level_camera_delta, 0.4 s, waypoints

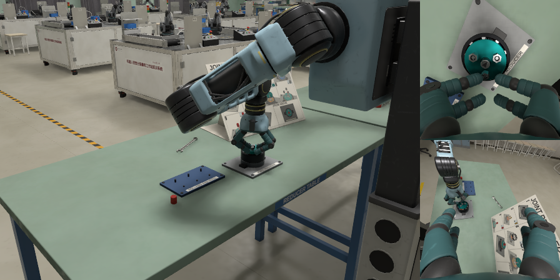R 258 179 1311, -75 58 -31, -51 -21 83, 112, tips 19 -66 131, 19 66 131, -19 66 131, -19 -66 131. L 129 469 1057, 0 100 1, 96 0 -26, 16, tips 19 14 109, 19 -18 111, -19 -14 109, -19 14 109. Base. Camera 525, 0 37 93, 100 1 0

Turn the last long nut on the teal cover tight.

R502500504500500500500r500500500 L498496504499477500496t500500500i500504498m500500500r500500500 B500500500
